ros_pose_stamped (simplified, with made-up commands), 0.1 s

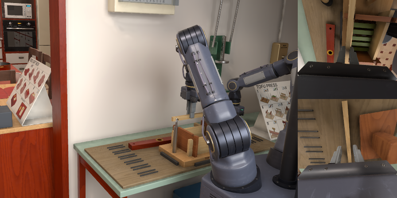R 522 -316 852, 0 0 -100, 100 9 0, 32. L 478 -1 972, 0 0 -100, -100 2 0, 11. Base. Camera -591 919 1402, 81 -53 -25, -53 -84 5
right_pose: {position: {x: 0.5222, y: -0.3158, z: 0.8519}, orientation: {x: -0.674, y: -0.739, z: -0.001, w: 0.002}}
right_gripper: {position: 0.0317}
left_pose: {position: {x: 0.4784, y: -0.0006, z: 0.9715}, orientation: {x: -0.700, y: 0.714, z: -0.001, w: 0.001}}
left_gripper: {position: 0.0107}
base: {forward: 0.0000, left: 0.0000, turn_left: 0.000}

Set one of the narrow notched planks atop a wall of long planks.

right_pose: {position: {x: 0.5226, y: -0.3160, z: 0.8516}, orientation: {x: -0.674, y: -0.739, z: -0.001, w: 0.002}}
left_pose: {position: {x: 0.4684, y: 0.0026, z: 0.9628}, orientation: {x: -0.703, y: 0.711, z: -0.001, w: 0.001}}
left_gripper: {position: 0.0000}
base: {forward: -0.0001, left: 0.0000, turn_left: 0.000}
